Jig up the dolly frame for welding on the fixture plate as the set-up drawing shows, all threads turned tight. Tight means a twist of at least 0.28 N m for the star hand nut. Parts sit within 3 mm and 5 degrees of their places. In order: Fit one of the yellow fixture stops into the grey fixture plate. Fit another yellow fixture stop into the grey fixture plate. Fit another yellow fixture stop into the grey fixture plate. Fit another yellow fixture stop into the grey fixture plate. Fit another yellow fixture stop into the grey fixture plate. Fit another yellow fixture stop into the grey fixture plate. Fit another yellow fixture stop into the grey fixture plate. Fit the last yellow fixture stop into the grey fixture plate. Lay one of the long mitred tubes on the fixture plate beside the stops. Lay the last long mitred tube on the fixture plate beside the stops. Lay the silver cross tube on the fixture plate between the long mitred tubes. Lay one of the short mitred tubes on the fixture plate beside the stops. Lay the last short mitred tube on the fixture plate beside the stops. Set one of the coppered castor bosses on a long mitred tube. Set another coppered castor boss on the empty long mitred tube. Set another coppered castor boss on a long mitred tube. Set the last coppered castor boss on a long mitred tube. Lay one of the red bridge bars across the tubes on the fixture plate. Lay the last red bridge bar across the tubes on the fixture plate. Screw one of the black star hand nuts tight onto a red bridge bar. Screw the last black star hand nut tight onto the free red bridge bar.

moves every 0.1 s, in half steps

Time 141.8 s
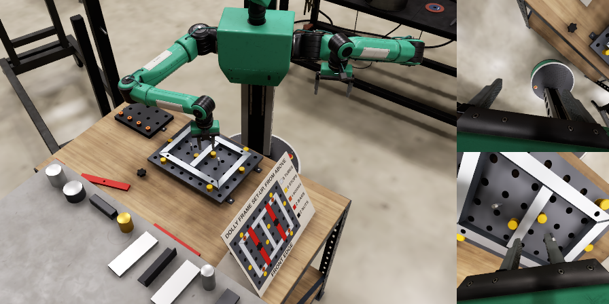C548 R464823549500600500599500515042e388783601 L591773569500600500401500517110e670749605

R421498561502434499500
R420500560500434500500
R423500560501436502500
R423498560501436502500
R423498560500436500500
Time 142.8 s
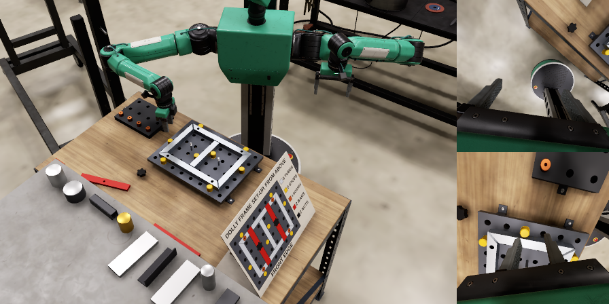C548 R422823581500600500519500598042e361778652 L591772569500600500401500517110e670749605

R423498560500436500500
R423502560501434502500
R424504559501434502500
R424506559500436500500
R424510559500434500500
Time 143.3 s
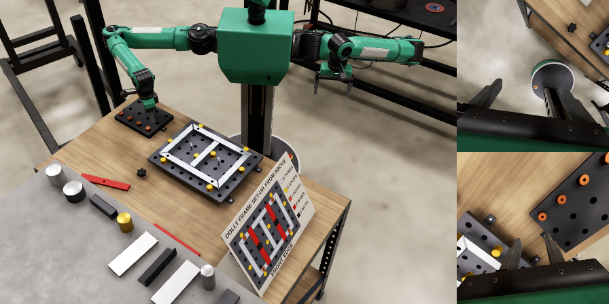C548 R401824597500600500460501592042e360771681 L591772569500600500401500517110e670749605

R424518559501434502500
R427530556501438502500
R441538545500448500500
R464540529500468500500e510492531
R483530514500484500500e503502510
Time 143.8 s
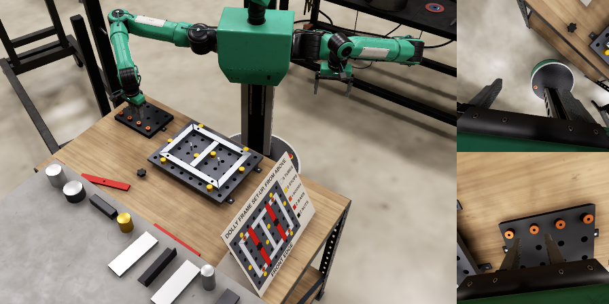C548 R383832610501600500422500562042e364764700 L591772569500600500401500517110e670749605

R495514504
hold
R503498503
hold
hold
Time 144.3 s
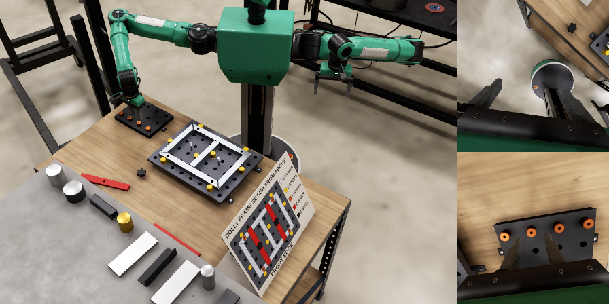C548 R383834610501600500420500560042e365764701 L591772569500600500401500517110e670749605

hold
R506498501
hold
hold
hold
R500514500
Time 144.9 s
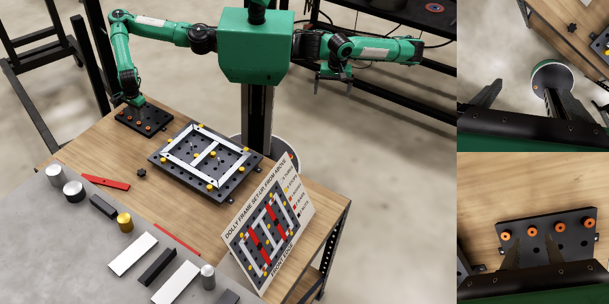C548 R383834610501600500420500560042e364764700 L591772569500600500401500517110e670749605

R502528499
R503536497
R502536499
R503532500
R501526502
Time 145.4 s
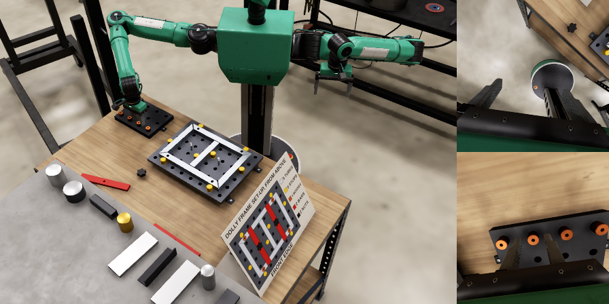C548 R384843610501600500420500560042e364765697 L591772569500600500401500517110e670749605

R501514502
hold
R501498502
hold
R500498503498500501460
R500498503498500501460
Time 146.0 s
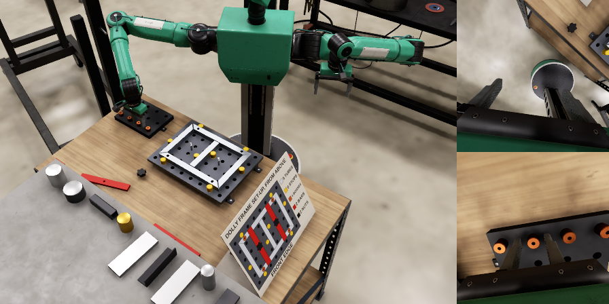C548 R383845610500600500420500560032e363765697 L591772569500600500401500517110e670749605

R501498502500500500468
hold
R503494500
R502474499
R506450495
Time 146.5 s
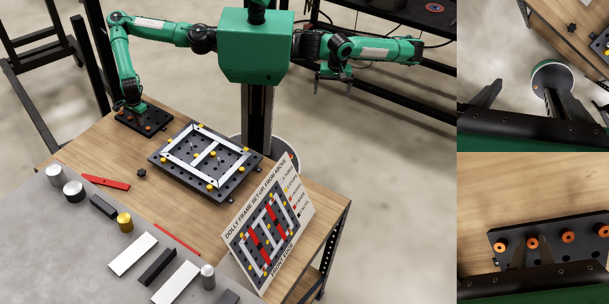C548 R383843610500600500420500560021e364765697 L590772569500600500401500517110e670749605

R524432478
R541428459
R559440439
R567458428
R572472424
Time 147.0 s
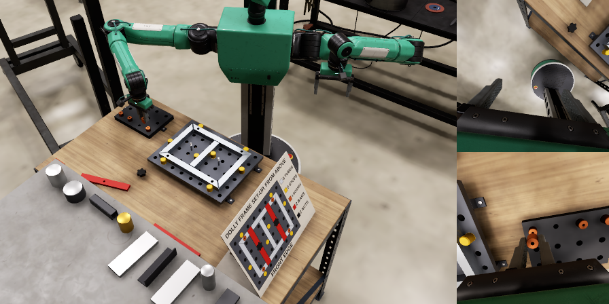C548 R395828597500600500420500560021e360770683 L591772569500600500401500517110e670749605

R573480425e493528383
R575484424498500501500
R574488422
R574494422
R575496421
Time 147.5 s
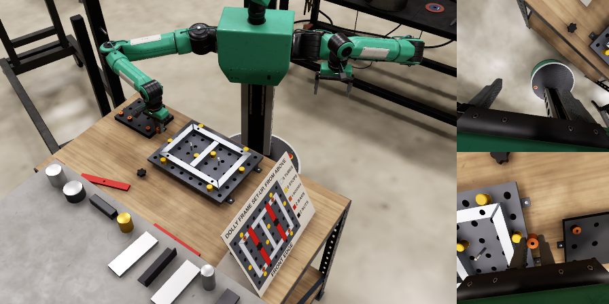C548 R415825575500600500420500560021e362777651 L591772569500600500401500517110e670749605

R575496421
R575496421e540510388
R575498421
R575498421
R575498421
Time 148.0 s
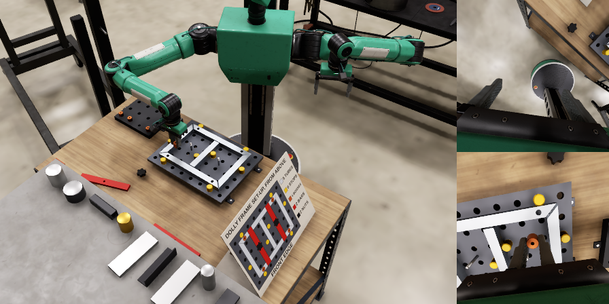C548 R436825553500600500420500560021e373781621 L591772569500600500401500517110e670749605

R574498422
R574498422
R574498422
R575500421
R575502421
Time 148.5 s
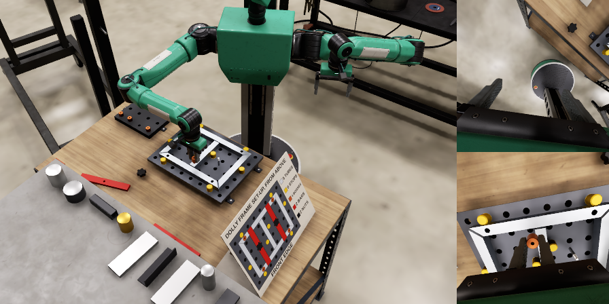C548 R456825531500600501420500560021e392782597 L591772569500600500401500517110e670749605

R572504424
R566508429
R550514447
R529516466
R511510486
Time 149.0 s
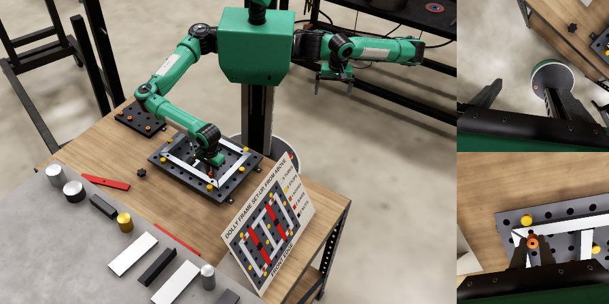C548 R472828515500600501420500560021e410782584 L591773569500600500401500517110e670749606

hold
hold
hold
hold
hold
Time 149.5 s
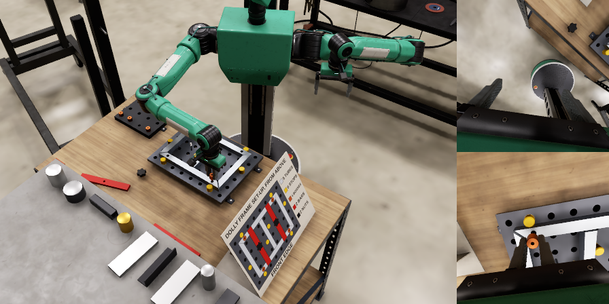C548 R472829514500600500420500560021e410783584 L591773569500600500401500517110e670749606

R497500503
R495498504
R495498504
hold
hold
R500506503
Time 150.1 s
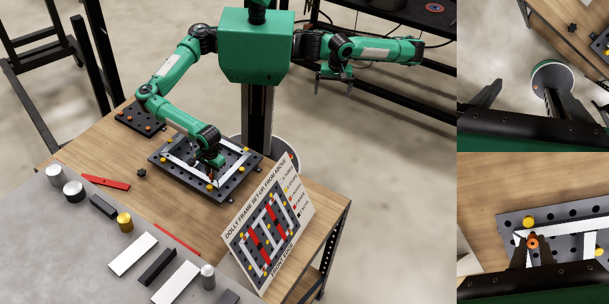C548 R472829514500600500420500560021e410783584 L591773569500600500401500517110e670749606

R501512504
R501516504
R500516503
R500520503
R497518503
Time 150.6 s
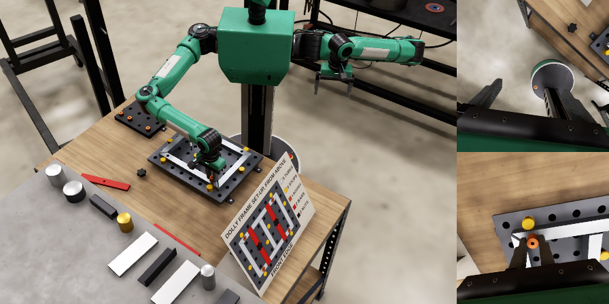C548 R472834515500600500420500560021e410785584 L591773569500600500401500517110e670749606

R497510503
R500502503
R500500503
hold
R498500501500500500513
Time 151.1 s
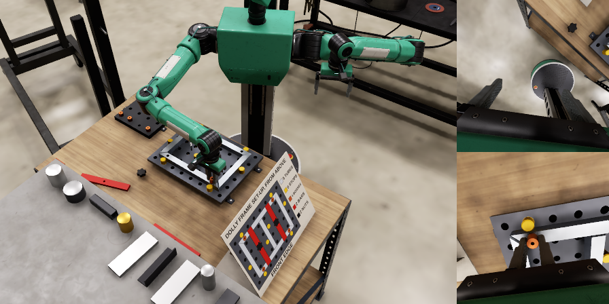C548 R472835515500600500420500560021e410786584 L591773569500600500401500517110e670749606

hold
hold
R498498504
R498494504
R495476507
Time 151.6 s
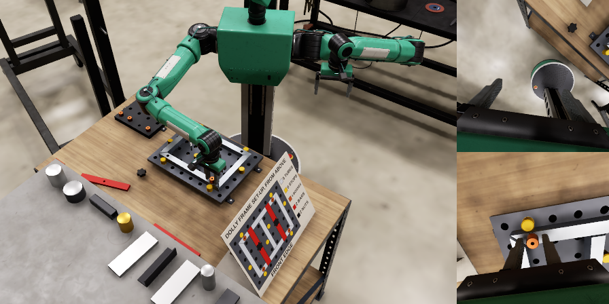C548 R472835515500600500420500560034e410786584 L591773569500600500401500517110e670749606

R490458513
R469456535
R445468560500500500508
R433482573
R431492577
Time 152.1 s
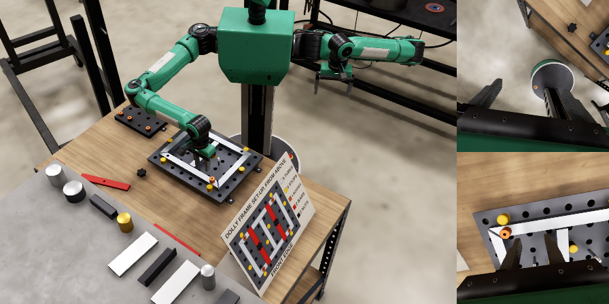C548 R461826527500600499420501560042e398782592 L591772569500600500401500517110e670749606

R429498581
R430500582
R429498581
R429498581
R429500581
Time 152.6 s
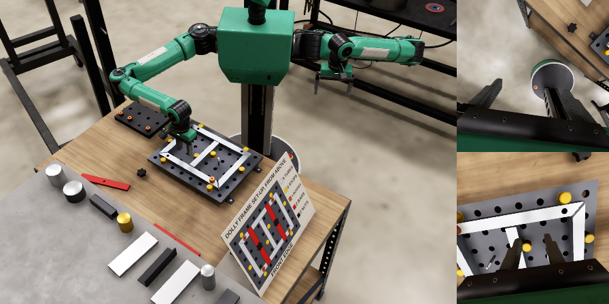C548 R442826549500600499420501560042e378783613 L591772569500600500401500517110e670749606

R429500581
R429500581
R430500579
R430502579
R430502579
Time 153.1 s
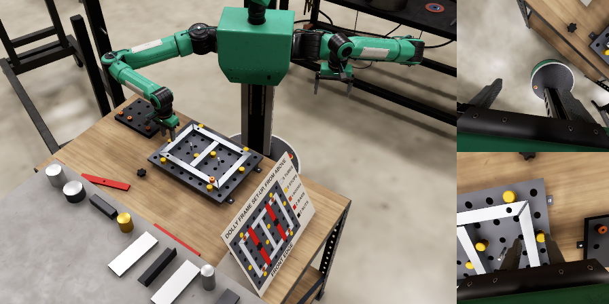C548 R422827570500600499420501560042e365780639 L591772569500600500401500517110e670749605

R429506581
R432508578
R430512579
R432516578
R435526576
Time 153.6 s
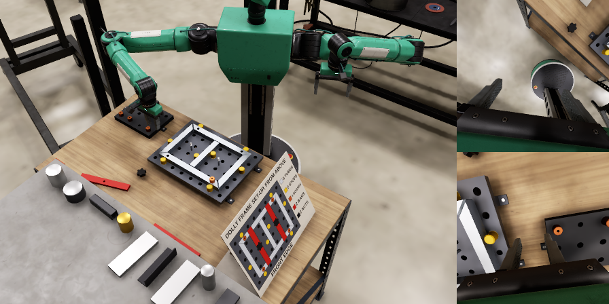C548 R403830591500600499420500560042e360774671 L591772569500600500401500517110e670749605

R442536568
R458546550
R475554530
R489552514
R498540504
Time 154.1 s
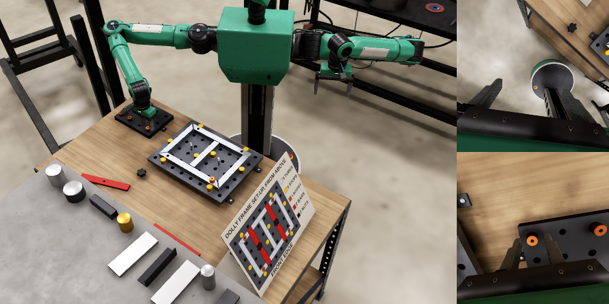C548 R395844601500600500420500560042e361769685 L591772569500600500401500517110e670749605

R501522502
hold
hold
hold
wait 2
R502498499
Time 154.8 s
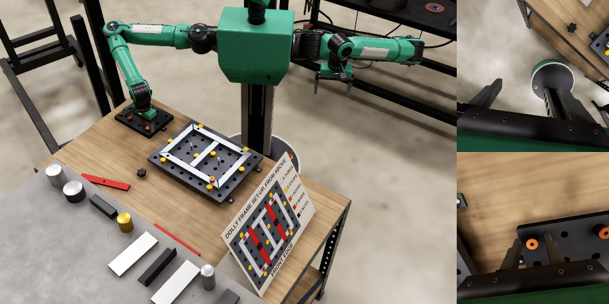C548 R395845601500600500420500560042e361770685 L591772569500600500401500517110e670749605

hold
hold
hold
R503498503502500499460
R501498502502500499460
R501500502500500500466
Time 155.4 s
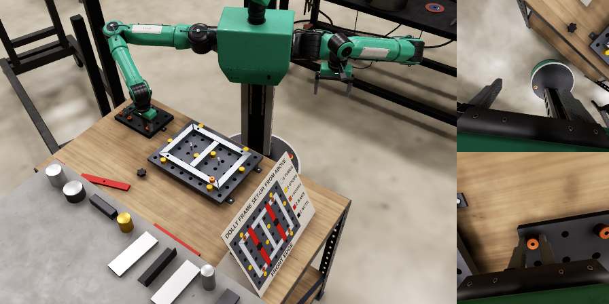C548 R395845600500600500420500560021e361770684 L591772569500600500401500517110e670749605

R501500502
R501486502
R501464502
R516442495
R541428484
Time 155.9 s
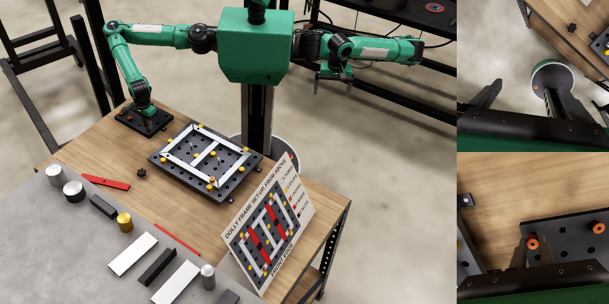C548 R396839600500600500420500560021e361770684 L591772569500600500401500517110e670749605

R567432474
R585450465
R592466461e497522397
R597476460
R598482462
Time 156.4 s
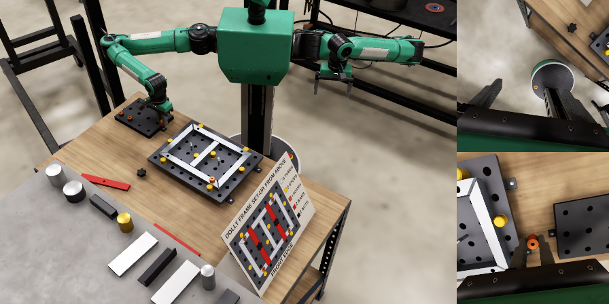C548 R419826590500600500420500560021e360775662 L591772569500600500401500517110e670749605

R601488462
R599490461
R598494459
R597496460
R598498459
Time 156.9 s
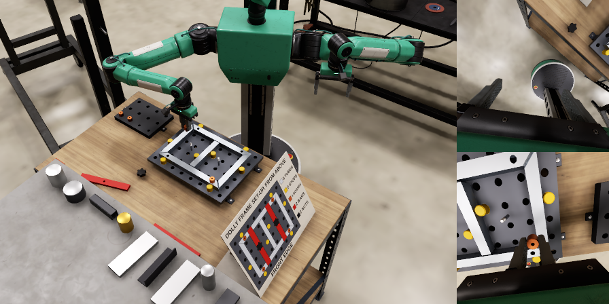C548 R446824578500600501420500560021e369782629 L591772569500600500401500517110e670749605

R599498461497500500500e563510390
R599498461e568506396
R598498459e571504404
R598500459e581510409
R597500460e584508416
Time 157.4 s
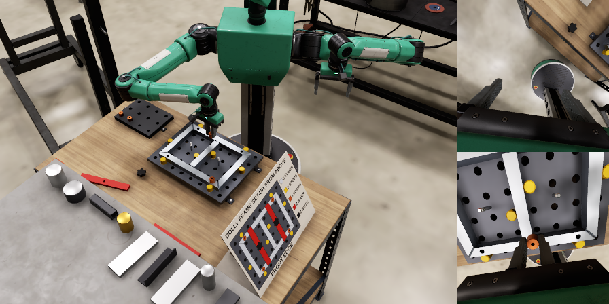C548 R473825567500600500420500560021e388784601 L591772569500600500401500517110e670749605

R597502460
R597504460
R595504462
R580508469
R552516478
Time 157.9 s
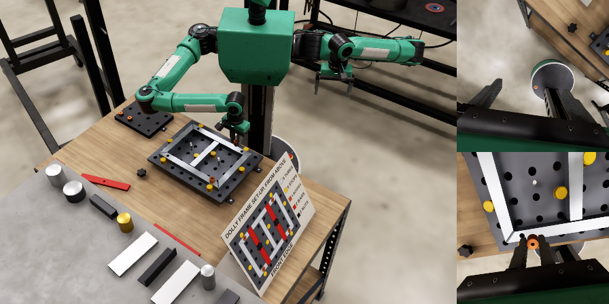C548 R499826556500600500420500560021e411785584 L591773569500600500401500517110e670749605

R527514489
R509506498
hold
hold
R498498501
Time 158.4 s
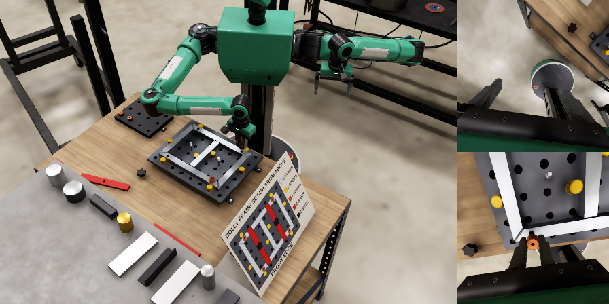C548 R502829554500600500420500560021e414786582 L591772569500600500401500517110e670749605

hold
hold
R495498504
hold
hold
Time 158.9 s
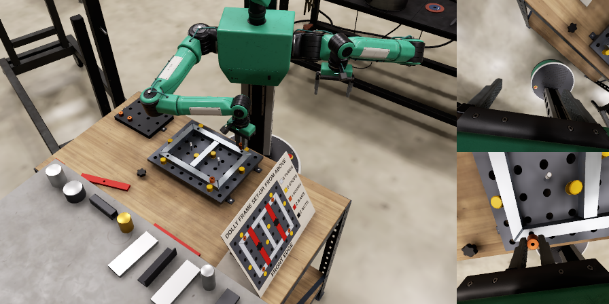C548 R502829554500600500420500560021e414786582 L591773569500600500401500517110e670749605

R498498501
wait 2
R501506502
R503514500
R502520499
R500520500
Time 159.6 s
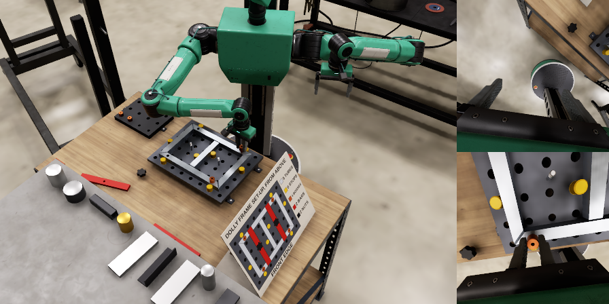C548 R503832554500600500420500560021e415788582 L591773569500600500401500517110e670749605

R498518504
R497516503
R497508503
hold
hold
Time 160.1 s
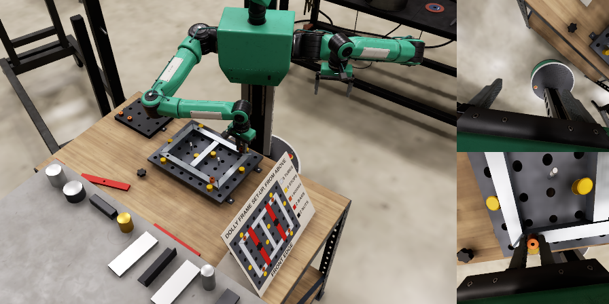C548 R503835554500600500420500560021e415789583 L591773569500600500401500517110e670749605

R497502503500500500513
hold
hold
hold
R498486504
